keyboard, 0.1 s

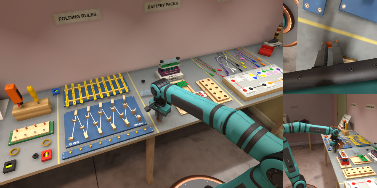R 84 793 671, 0 100 0, -76 0 65, 12. Camera 809, -1 67 74, 100 2 0

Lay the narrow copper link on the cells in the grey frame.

> r7 x4
